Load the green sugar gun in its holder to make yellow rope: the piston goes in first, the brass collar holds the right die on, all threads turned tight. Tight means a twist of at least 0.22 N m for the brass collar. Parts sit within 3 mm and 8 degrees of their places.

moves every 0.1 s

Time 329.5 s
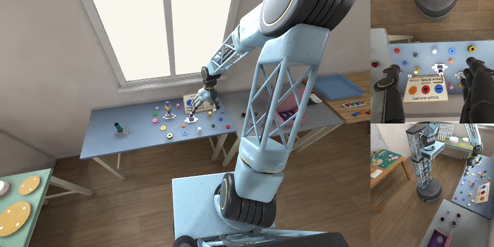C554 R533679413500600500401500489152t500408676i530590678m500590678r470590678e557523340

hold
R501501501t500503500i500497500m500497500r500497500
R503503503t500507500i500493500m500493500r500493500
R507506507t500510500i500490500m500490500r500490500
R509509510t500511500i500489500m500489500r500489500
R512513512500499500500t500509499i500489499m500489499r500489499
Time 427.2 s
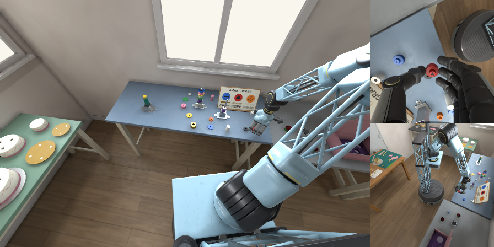C554 R618703388498600497441496419029t500473676i530520678m500526678r470521678e617539324

R444489511t500504499
R444491511
R444491511t500503499m500494499
R444491511
R445490512
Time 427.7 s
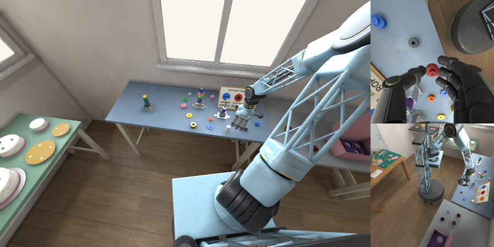C554 R589698394498600497441496419029t500473676i530521678m500526679r470521678e601533332

R445490513
R444491513
R444491513
R445490513t500504499m500494498
R445490514
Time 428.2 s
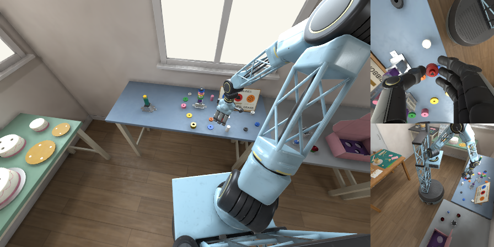C554 R560692401498600496441496419029t500473676i530521678m500525679r470521678e586530339

R445491514t500503499
R445491515
R445490515
R445490515m500495499
R445491516
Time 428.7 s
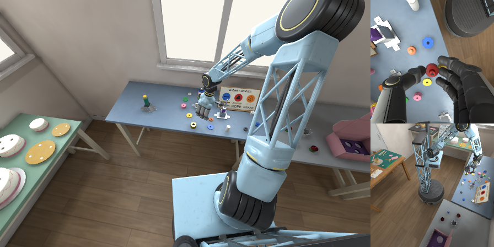C554 R531687409498600496441496419029t500472676i530521678m500525679r470521678e571530346

R446491517
R446490517
R446490517
R446491518
R447491519
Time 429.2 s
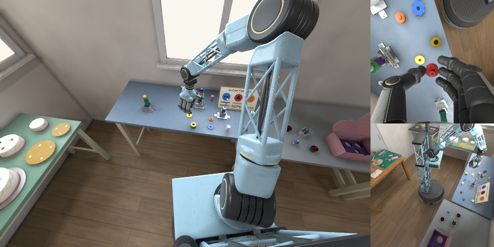C554 R503683418498600496441496419029t500473676i530521678m500525679r470521678e557534353

R447490519
R446490519
R446490521
R447491521
R448491522t500505499i500499500m500493498r500499500
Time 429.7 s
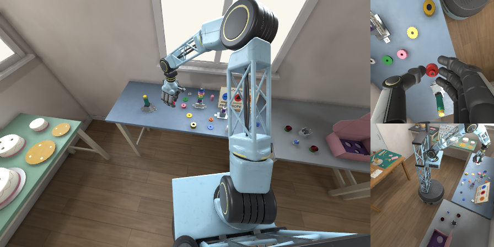C554 R475678429498600496441495419029t500473676i530521678m500525679r470521678e542541362

R448491522t500504499m500494498
R448490522
R448490522t500505499m500493498
R448491522501500501500t500506498i500499499
R448492523t500507498m500492498r500499499
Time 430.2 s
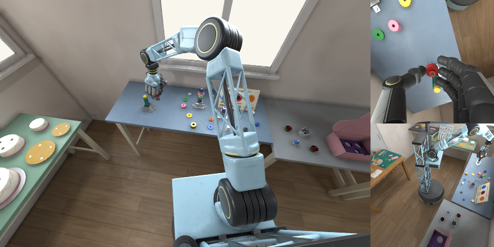C554 R450673440498600496441495419029t500473676i530520678m500525679r470520678e525554369

R449492522t500508498i500498499r500498499
R450494521m500491497
R455497519t500508498
R462501516i500498500m500489497r500498500
R473503512
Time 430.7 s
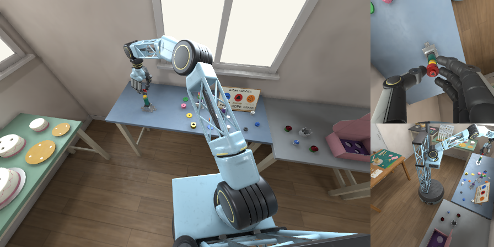C554 R424671451498600496441495419028t500475675i530518677m500526679r470518677e506571374

R484506507
R492506503t500506498m500489497
Rt500503500i500502501m500491498r500502501
Rt500502500i500503501r500503501
R501500500
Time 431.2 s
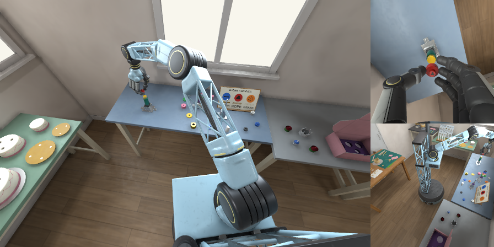C554 R421673453498600496441496419029t500473676i530519677m500525679r470519677e501576375

Rm500492498
Rm500493498
hold
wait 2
R503505497
R506512495501500500500
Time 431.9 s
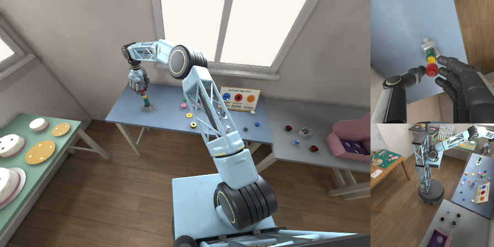C554 R422674452498600496441496419029t500473676i530520678m500525679r470519678e502575375

R507516495502500499500
R505516497
R502514498
R502513499
R501510500
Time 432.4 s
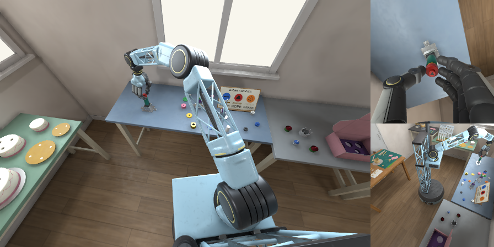C554 R423682451498600498441497419029t500473676i530520678m500525679r470519678e503575375

R500508500
R500505500
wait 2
Rt500502499m500497499
Rt500501500m500499500
Rt500499500m500501500
Ri500501500r500501500
Rt500498500i500502500m500501500r500502500
Ri500503500m500501500r500503500
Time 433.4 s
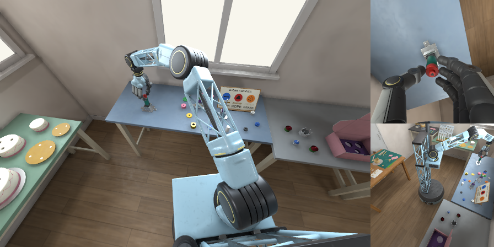C554 R423684451498600498441497419032t500471676i530520678m500527679r470520678e503576376

Rt500494500i500506500m500505500r500506500
Rt500493499i500511500m500507499r500511500
Rt500495499m500505499
hold
hold
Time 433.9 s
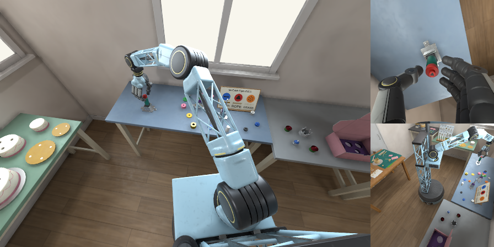C554 R423684451498600498441497419044t500465676i530532678m500533678r470532678e503576376

hold
R500499500t500497500i500504500m500503500r500504500
R500497500
R500492500t500497500i500504500m500503500r500504500
R501487500t500494500i500506500m500505500r500506500
R507486495500499500500t500493500i500506500m500506500r500506500
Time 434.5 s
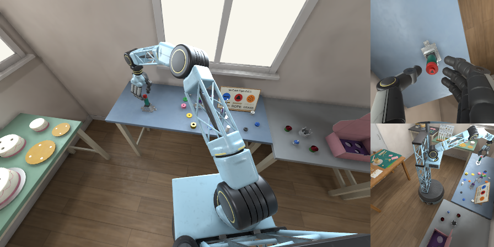C554 R424680451498600498441498419053t500461676i530537678m500537678r470537678e503575375

R515491488500497500500r500505500
R526497479500495500500
R535504471500492500500
R541508466499489500500m500501500
R543510465499488500500
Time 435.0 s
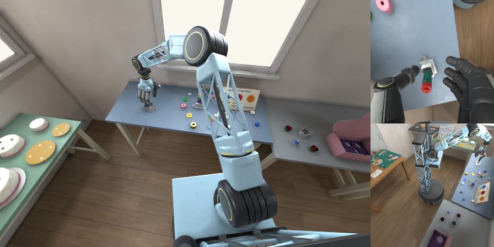C554 R440681437498600498453498412061t500456676i530541678m500541678r470541678e516560371

R543511466499487500500
R544512467499487500500
R546512469498487500500
R547512472498488499500
R549512475499488499500
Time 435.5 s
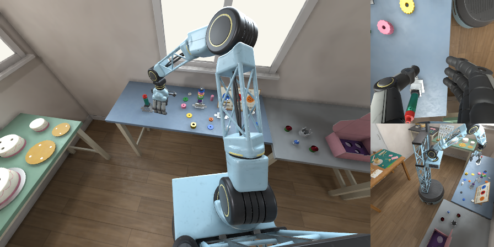C554 R463688420499600497475497403061t500456676i530541678m500541678r470541678e533547366

R549513478499487500500
R551513481499487500500
R552513484499488500500
R553512485499488500500
R553513487499487499500
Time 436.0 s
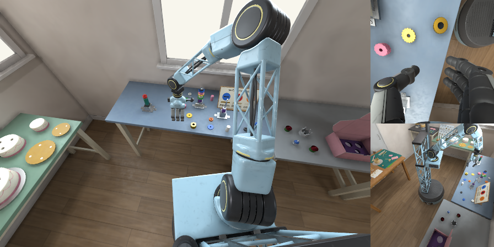C554 R490694411499600497498497400061t500456676i530541678m500541678r470541678e551542362

R552515489499488499500
R549516490499488499500
R543517491499488500500
R533519492499488500500
R521518495499491499500
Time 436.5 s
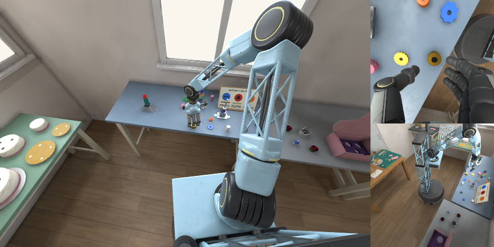C554 R511702406500600496518496402061t500456676i530541678m500541678r470541678e565543361

R511514498500494499500
R505509499500496500500
hold
hold
hold
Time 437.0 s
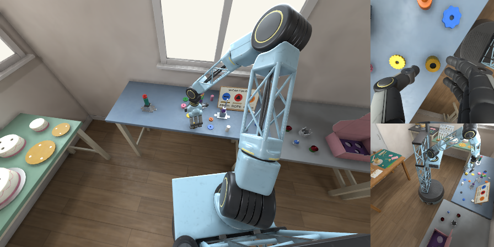C554 R514707406501600495525495403061t500456676i530541678m500541678r470541678e567546363

hold
hold
R501507501
R502513501500501499500
R502517501
R501516500
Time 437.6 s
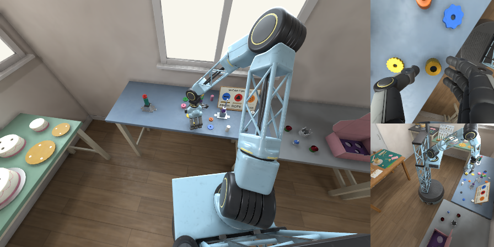C554 R515711406502600495524495403061t500456676i530541678m500541678r470541678e566548365

R500513500
R500509500
R500504500
R500501500
hold
hold
